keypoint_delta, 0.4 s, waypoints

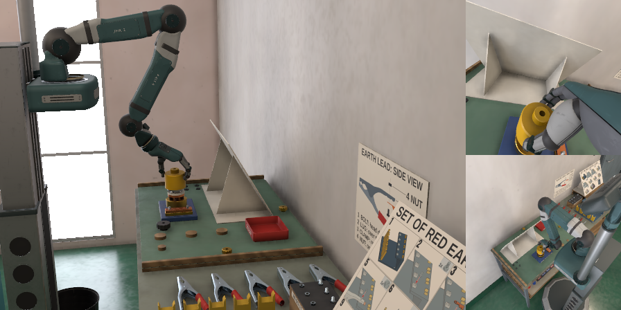R -205 545 1840, 8 93 36, 97 0 -22, 65, tips 16 5 125, 24 85 125, 7 84 125. Base. Camera 685, 0 25 97, 100 1 0

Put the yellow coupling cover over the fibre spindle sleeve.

R500511500515500496487500502t501516500i499493500m500492499 B500500500
